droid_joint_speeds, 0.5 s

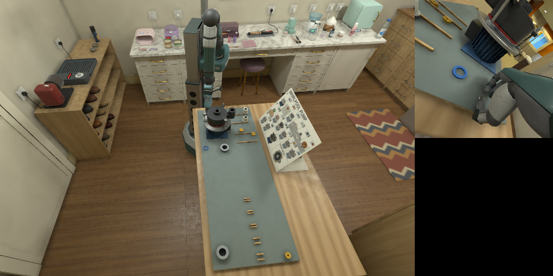R joints 87 38 137 -32 0, 98 -416 889, 0 0 -100, 6 -100 0, 13, tips 17 27 106, 18 66 107, 7 43 74. Torso joints 720. Base. Camera 317 -1447 1921, -14 61 -78, 98 21 0

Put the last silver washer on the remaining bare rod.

[0.00, 0.02, -0.01, -0.01, 0.00, 0.86, 0.000, 0.000, 0.000, 0.000, 0.000, 0.000, 0.000, 0.000, 0.000, 0.000, 0.000, 0.000, 0.000]
